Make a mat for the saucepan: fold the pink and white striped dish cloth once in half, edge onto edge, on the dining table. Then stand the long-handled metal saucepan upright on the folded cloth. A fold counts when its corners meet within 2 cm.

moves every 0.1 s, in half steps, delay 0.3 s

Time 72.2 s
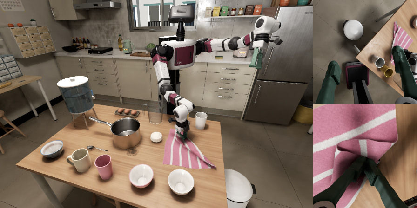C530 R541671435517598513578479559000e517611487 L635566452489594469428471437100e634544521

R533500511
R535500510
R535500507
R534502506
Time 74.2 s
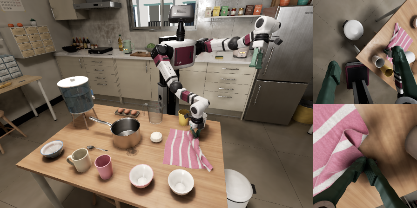C530 R563672439507600503590492542000e534608492 L635566452490594469428471437100e634544521

R504470502500518506532
R506472500500520506500
R506478500498516504500
R503488500500508503500
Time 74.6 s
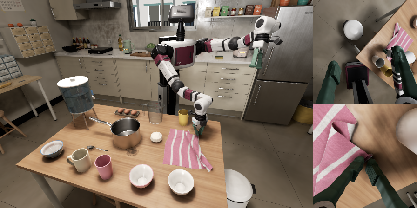C530 R565667438503600501594497533010e537607493 L635566452489594469428471437100e634544521

hold
R498500501500500500500
hold
R500500500
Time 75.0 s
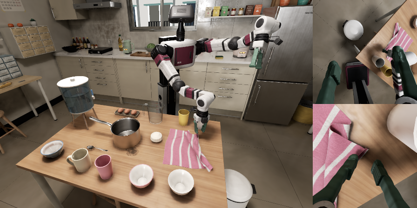C530 R567662438500600500598500522033e539606493 L635566452489594469428471437100e634544521

hold
hold
R500500500502502499497
R498506504507512496500
R494512508514524491495
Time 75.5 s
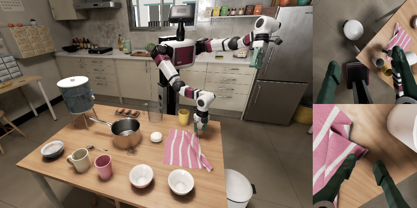C530 R566662438500600500598500522035e539606493 L635566452489594469428471437100e634544521

R492518509518532487500
R491520511521536488500
R491522508518528490500
R494524505510516494500
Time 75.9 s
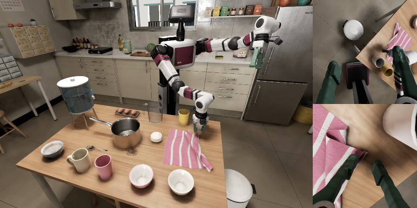C530 R566664440505600507599494509030e537606491 L635566452489594469428471437100e634544521

R498526504
R501526502500502500489
R501518502500500500500
hold
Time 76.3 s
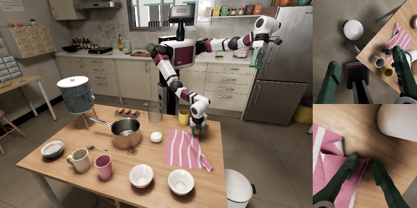C530 R564669441513598516599488491030e534605488 L634566452490594469428471437100e634544521

hold
hold
hold
hold
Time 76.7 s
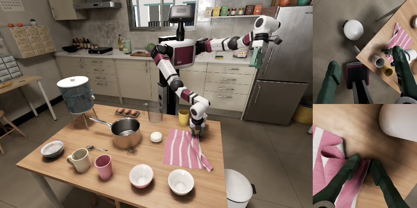C530 R564671441513598515599489490024e535603488 L634566453490594469428471437100e634544521

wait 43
R501510502502500499491
R501510502502500499491
R503510500500498497491
hold
